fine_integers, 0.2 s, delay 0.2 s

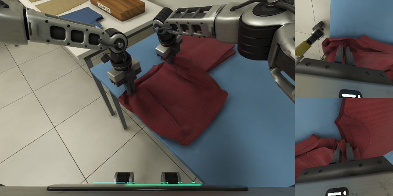R 612 -115 844, 21 -28 -94, 66 -67 35, 15. L 439 67 826, -15 -15 -98, 69 -72 0, 8. Base. Head 0 56. Camera 109 0 1263, 56 0 -83, 0 -100 0
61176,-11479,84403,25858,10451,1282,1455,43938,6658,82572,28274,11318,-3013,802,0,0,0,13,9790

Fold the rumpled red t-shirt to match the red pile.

61085,-11581,83606,25883,10484,1171,755,44035,6560,82471,28282,11331,-3043,501,-1,1,1,13,9782
